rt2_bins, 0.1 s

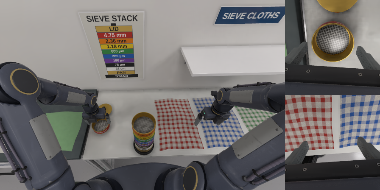R 329 -390 133, 0 0 -100, -8 -100 0, 110. L 440 208 62, 0 0 -100, -9 -100 0, 110. Base. Head -6 50. Camera 49 -9 751, 64 -7 -77, -11 -99 0

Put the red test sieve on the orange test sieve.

0 128 128 128 128 128 128 0 128 128 126 128 128 128 0 128 128 128 128 128
